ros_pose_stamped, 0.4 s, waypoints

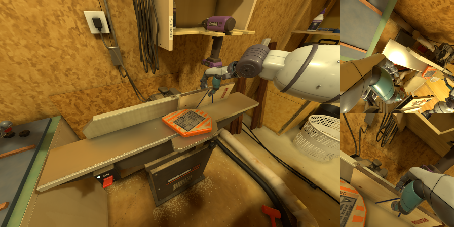R 822 -206 951, 23 6 -97, 87 43 23, 32, tips 22 32 153, 30 84 155, 6 84 155. L 467 454 1072, 0 -100 0, -1 0 100, 50, tips 22 -23 153, 30 -93 155, 5 -93 154. Base. Head 0 40. Camera 258 0 1258, 77 0 -64, 0 -100 0
right_pose: {position: {x: 0.8220, y: -0.2060, z: 0.9511}, orientation: {x: 0.529, y: 0.840, z: 0.088, w: 0.080}}
right_gripper: {position: 0.0322}
right_thumb: {thumb_x: 0.0217, thumb_y: 0.0317, thumb_z: 0.1533}
right_index: {index_x: 0.0300, index_y: 0.0843, index_z: 0.1547}
right_middle: {middle_x: 0.0062, middle_y: 0.0845, middle_z: 0.1545}
left_pose: {position: {x: 0.4674, y: 0.4541, z: 1.0725}, orientation: {x: 0.708, y: -0.001, z: 0.004, w: 0.706}}
left_gripper: {position: 0.0500}
left_thumb: {thumb_x: 0.0216, thumb_y: -0.0228, thumb_z: 0.1531}
left_index: {index_x: 0.0297, index_y: -0.0932, index_z: 0.1545}
left_middle: {middle_x: 0.0055, middle_y: -0.0932, middle_z: 0.1543}
base: {forward: 0.0000, left: 0.0000, turn_left: 0.000}
head: {pan: -0.001, tilt: 0.699}

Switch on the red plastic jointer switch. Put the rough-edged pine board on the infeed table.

right_pose: {position: {x: 0.8449, y: -0.1938, z: 0.9501}, orientation: {x: 0.528, y: 0.849, z: -0.016, w: 0.031}}
right_gripper: {position: 0.0319}
right_thumb: {thumb_x: 0.0216, thumb_y: 0.0319, thumb_z: 0.1533}
right_index: {index_x: 0.0300, index_y: 0.0833, index_z: 0.1547}
right_middle: {middle_x: 0.0062, middle_y: 0.0842, middle_z: 0.1545}
left_pose: {position: {x: 0.4675, y: 0.4542, z: 1.0724}, orientation: {x: 0.708, y: -0.001, z: 0.004, w: 0.706}}
left_gripper: {position: 0.0496}
left_thumb: {thumb_x: 0.0216, thumb_y: -0.0231, thumb_z: 0.1531}
left_index: {index_x: 0.0299, index_y: -0.0928, index_z: 0.1545}
left_middle: {middle_x: 0.0052, middle_y: -0.0934, middle_z: 0.1545}
base: {forward: -0.0001, left: 0.0000, turn_left: 0.000}
head: {pan: -0.002, tilt: 0.699}
